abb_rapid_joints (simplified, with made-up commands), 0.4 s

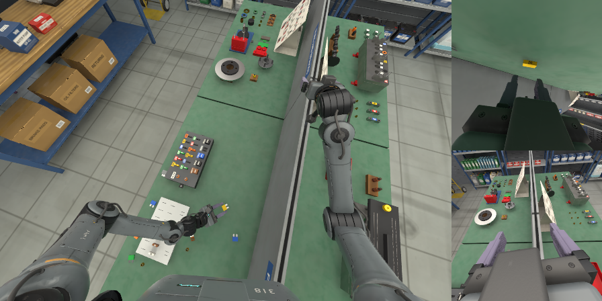R joints 25 21 -11 105 0 -70 21, 684 -314 511, 85 -19 -49, -16 -98 9, 94. L joints 29 32 -123 85 36 -9 -137, 234 23 53, 40 -70 -59, 87 50 0, 37. Torso joints 716. Base. Camera 216 3 973, 36 2 -93, 6 -100 0
T_ROB_R: MoveAbsJ [25.2,20.5,-10.7,104.8,-0.2,-69.8,20.5], v10, fine, tool0;
T_ROB_R: g_MoveTo 94.0;
T_ROB_L: MoveAbsJ [29.2,31.6,-122.9,84.7,36.1,-9.3,-136.9], v10, fine, tool0;
T_ROB_L: g_MoveTo 36.9;
Set_torso [716.3];
Set_base [0.0,0.0,0.0];

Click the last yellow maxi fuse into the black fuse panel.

T_ROB_L: MoveAbsJ [28.4,30.7,-122.6,82.4,36.1,-8.4,-136.2], v30, fine, tool0;
Set_base [-0.1,0.1,0.0];
